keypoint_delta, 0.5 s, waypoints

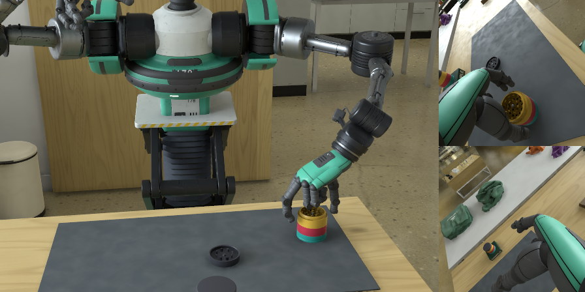R -214 134 1023, 69 52 -49, -67 22 -71, 96, tips 15 -12 123, 24 105 124, 6 106 125, -10 40 66, -22 39 60. L 183 535 998, 1 100 1, 98 -1 22, 80, tips 16 0 124, 24 -94 125, 6 -95 125, -10 -41 61, -22 -40 55. Camera 590, 0 36 93, 100 1 0

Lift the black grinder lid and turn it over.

R499501499501500499501500500t500500500i500500500m499500500r500500500l500500500 L454465478488500537509499465t499500500i500499500m501500500r500500504l501501504
